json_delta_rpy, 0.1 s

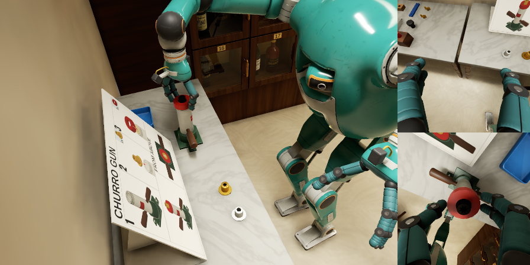R 557 -83 161, 0 -1 -100, 42 -91 1, 59, tips 0 -39 146, 12 37 147, -12 37 146. L 393 422 182, 69 10 -72, 6 -100 -8, 126, tips 0 75 145, 12 -74 147, -12 -74 147. Base. Camera 733 627 711, -21 -69 -69, -93 37 -9

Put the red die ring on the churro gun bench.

{"right": {"position": {"x": 0.1, "y": 0.0, "z": 0.4}, "rotation": {"roll": 0.2, "pitch": 0.1, "yaw": -6.7}, "grip": 0.39, "thumb": {"thumb_x": 0.0, "thumb_y": 1.0, "thumb_z": 0.0}, "index": {"index_x": 0.0, "index_y": -1.0, "index_z": 0.0}, "middle": {"middle_x": 0.0, "middle_y": -1.0, "middle_z": 0.0}}}
